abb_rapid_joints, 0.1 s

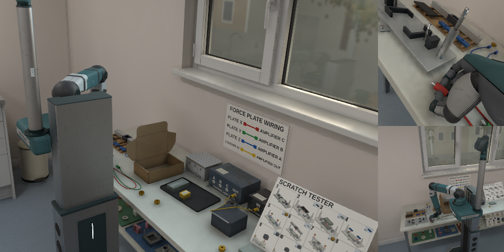R joints 48 82 115 -55 25, 347 -278 -5, 23 12 -97, 38 -92 -2, 3, tips 18 33 106, 18 59 107, 7 43 74. Torso joints 872. Base. Camera -1489 570 1012, 72 -59 -36, -62 -79 6
MoveAbsJ [48.1,82.1,114.9,-55.3,24.5], vmax, fine, tool0;
g_MoveTo 3.2;
Set_thumb [17.9,33.1,106.1];
Set_index [18.3,59.3,107.1];
Set_middle [6.6,43.2,73.8];
Set_torso [872.2];
Set_base [0.0,0.0,0.0];

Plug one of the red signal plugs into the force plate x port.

MoveAbsJ [48.1,82.4,114.7,-55.2,24.6], vmax, fine, tool0;
g_MoveTo 0.0;
Set_thumb [17.9,40.1,103.1];
Set_index [19.5,53.5,104.9];
Set_middle [6.6,43.2,71.0];
Set_base [0.1,0.0,0.0];
